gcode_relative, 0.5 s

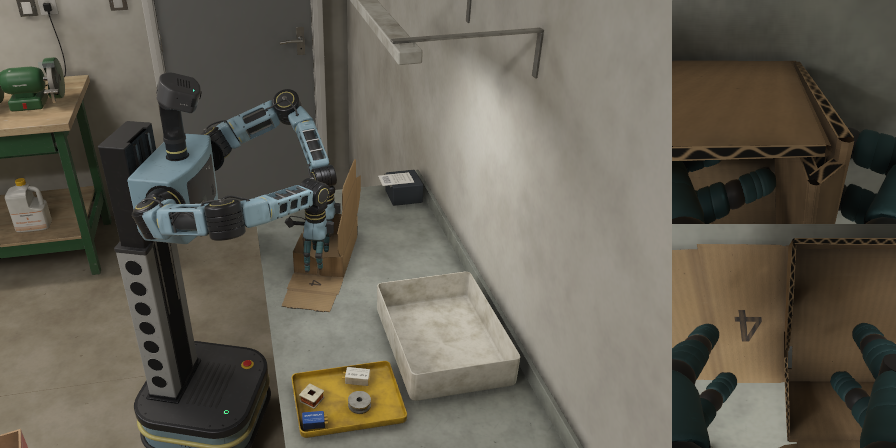R 488 -78 74, 0 0 -100, -1 100 0, 94, tips 19 -54 135, 19 56 134, -19 43 128, -19 -44 128. L 465 154 2, 1 4 -100, 1 100 4, 12, tips 19 16 107, 19 -12 105, -19 -13 105, -19 15 105. Base. Camera 903 -1667 1222, -18 83 -53, 98 20 -2

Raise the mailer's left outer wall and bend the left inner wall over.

T1 G91 G1 X1.0 Y-151.3 Z35.8 A-2.7 B-0.2 C-0.5 S92.2
T1 M100 (thumb) 0.0 6.0 -1.7
T1 M100 (index) 0.0 -12.3 0.5
T1 M100 (middle) 0.0 4.3 0.3
T1 M100 (ring) 0.0 -0.3 -1.0
T2 G91 G1 X0.3 Y-0.1 Z-3.9 A0.0 B0.0 C0.0 S8.5
T2 M100 (thumb) 0.0 -1.9 0.2
T2 M100 (index) 0.0 2.2 0.5
T2 M100 (middle) 0.0 0.7 1.5
T2 M100 (ring) 0.0 -1.6 1.5
